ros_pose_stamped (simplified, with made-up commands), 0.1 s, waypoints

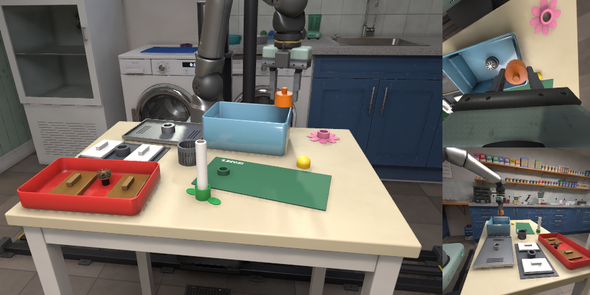R 411 267 139, 0 0 -100, 32 95 0, 46. Camera 1230 224 360, -90 -13 -41, -14 99 -1
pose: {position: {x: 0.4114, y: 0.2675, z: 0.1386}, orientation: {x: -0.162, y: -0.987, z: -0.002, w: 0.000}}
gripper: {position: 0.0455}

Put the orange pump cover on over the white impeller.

pose: {position: {x: 0.4029, y: 0.2015, z: 0.1185}, orientation: {x: -0.166, y: -0.986, z: 0.000, w: 0.002}}
gripper: {position: 0.0355}
